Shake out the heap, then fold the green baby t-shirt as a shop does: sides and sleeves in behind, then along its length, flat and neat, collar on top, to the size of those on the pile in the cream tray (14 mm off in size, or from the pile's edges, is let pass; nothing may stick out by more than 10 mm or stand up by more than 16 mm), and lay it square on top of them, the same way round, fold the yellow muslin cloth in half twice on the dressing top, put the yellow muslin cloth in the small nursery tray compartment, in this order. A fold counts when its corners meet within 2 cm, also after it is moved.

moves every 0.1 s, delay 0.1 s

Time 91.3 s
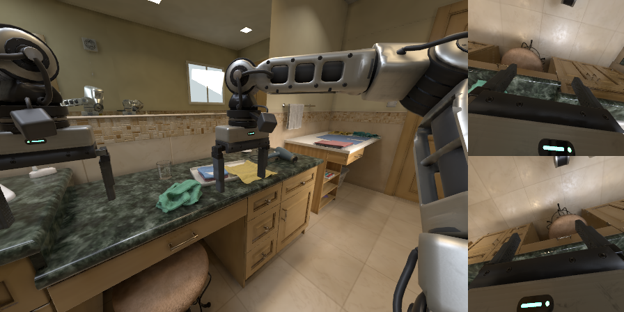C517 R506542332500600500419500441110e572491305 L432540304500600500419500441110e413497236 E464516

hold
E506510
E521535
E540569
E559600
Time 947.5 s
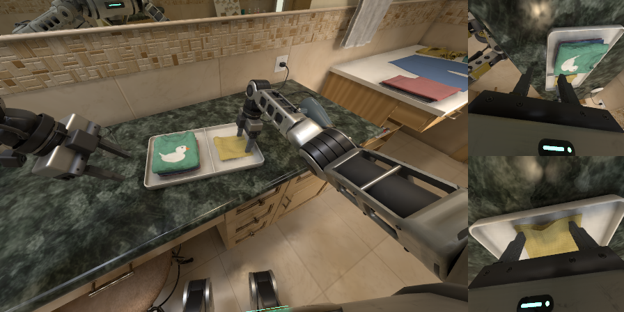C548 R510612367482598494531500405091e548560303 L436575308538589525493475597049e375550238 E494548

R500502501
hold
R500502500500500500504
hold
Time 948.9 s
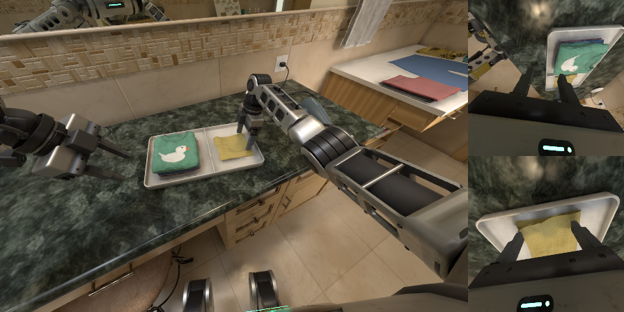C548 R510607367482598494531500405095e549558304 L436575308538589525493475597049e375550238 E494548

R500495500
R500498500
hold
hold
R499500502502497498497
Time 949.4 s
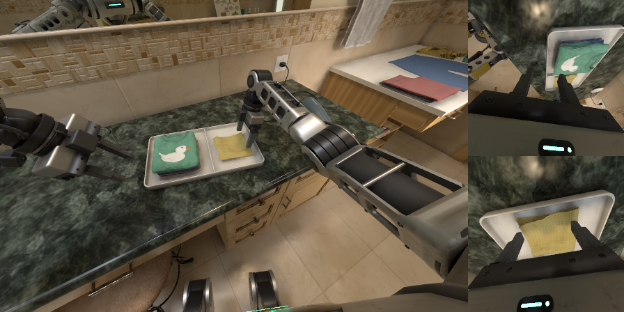C548 R510605367482598494531500405095e549558304 L436575308538589525493475597049e375550238 E494548

R498500503504493497500
R497499504505489496497
R497499505506487495493
R497499506507486494500
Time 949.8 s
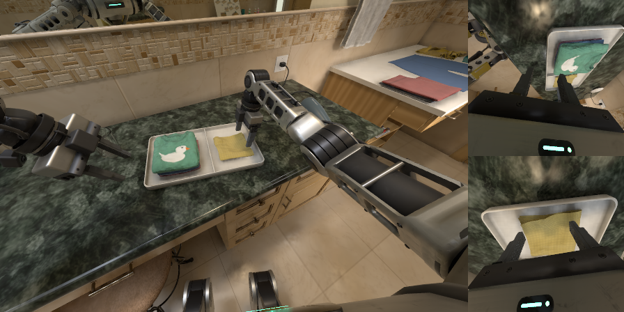C548 R509605368487599498542504409085e547557304 L436575308538589525493475597049e375550238 E494548

R497500506507485493496
R496499506507484493500
R496499506507484492495
R496499506507484492500
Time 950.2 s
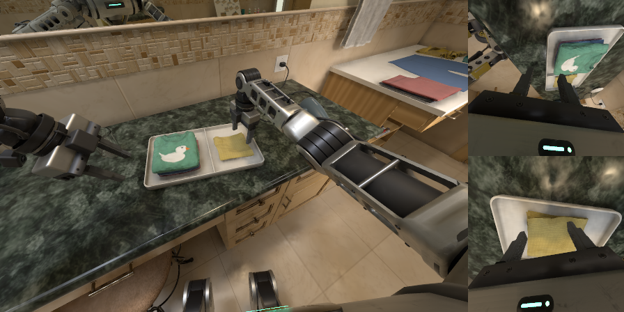C548 R508604371497600507562507422076e545556305 L436575308538589525493475597049e375550238 E494548

R497499506506484492495
R497499506505486492500
R497499505505487492494
R498499504504489493500
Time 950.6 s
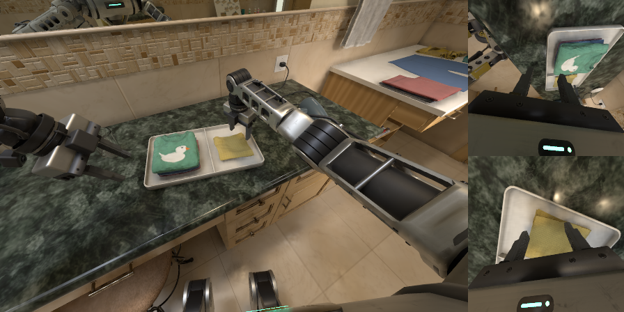C548 R506604373506599516579505438065e542554305 L436575308538589525493475597049e375550238 E494548

R498500503503491494495
R498500503502493496500
R499500502501495497494
R500502501
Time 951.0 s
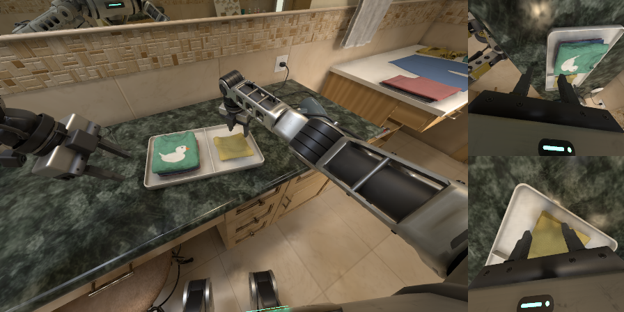C548 R505604375512597521586501449054e541554305 L436575308538589525493475597049e375550238 E494548

R500505500500500500494
R500509500
R500511500500500500496
R500511500
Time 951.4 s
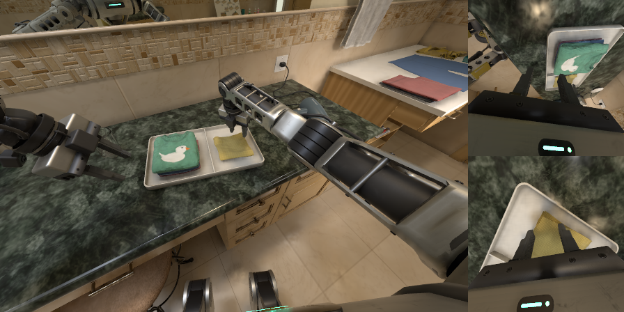C548 R505606375512597521586500450044e540554304 L436575308538589525493475597049e375550238 E494548

R500510500
R500508500
R499507500
R500505500
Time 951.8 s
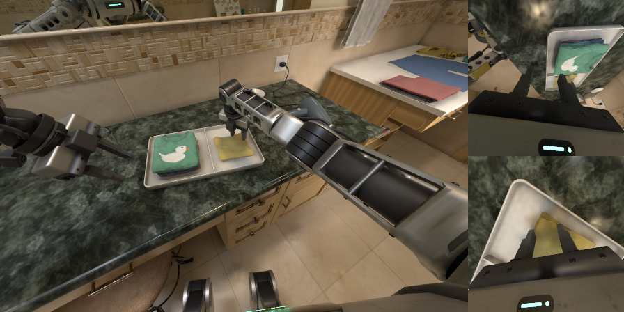C548 R505610375512597521587500450044e539555304 L436575308538589525493475597049e375550238 E494548

R501505500
R501504500
hold
R500503500
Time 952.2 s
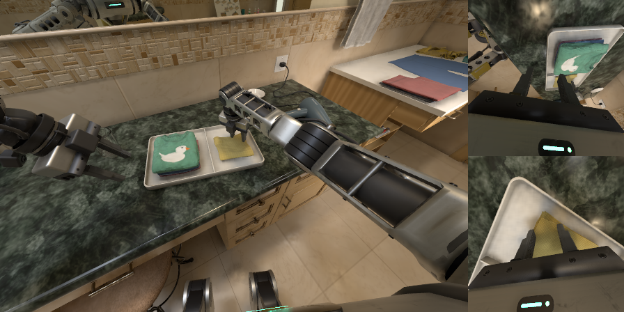C548 R505612375512597521587500450044e539556304 L436575308538589525493475597049e375550238 E494548

R500503500500500500497
R500503500500500500496
hold
R501503500499500500503
